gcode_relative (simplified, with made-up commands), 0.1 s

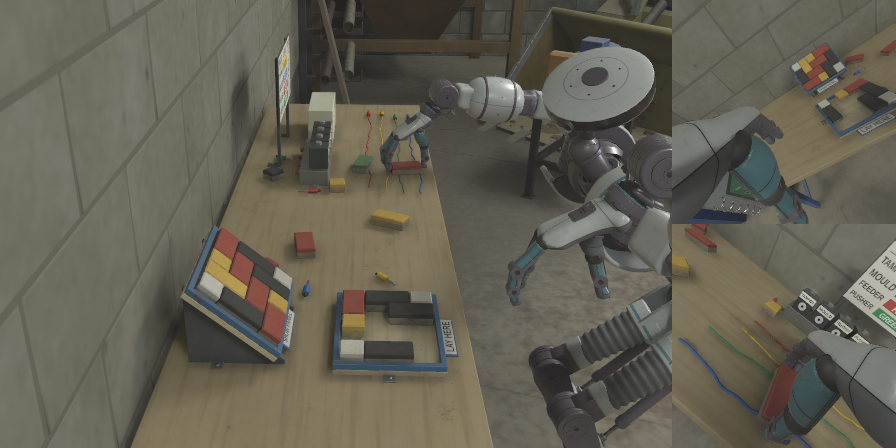R 530 -622 32, 0 0 -100, 99 11 0, 97, tips 22 -1 153, 30 116 155, 6 116 155. L 414 624 290, 0 0 -100, -100 0 0, 119, tips 21 14 152, 30 -130 154, 6 -130 154. Base. Camera 791 1681 914, -1 -90 -43, -100 1 0

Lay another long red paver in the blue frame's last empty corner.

T1 G91 G1 X0.0 Y0.0 Z0.0 A0.0 B0.0 C0.0 S77.7
T1 M100 (thumb) 1.1 9.2 0.1
T1 M100 (index) 0.0 -7.0 0.3
T1 M100 (middle) 0.0 -4.9 0.0
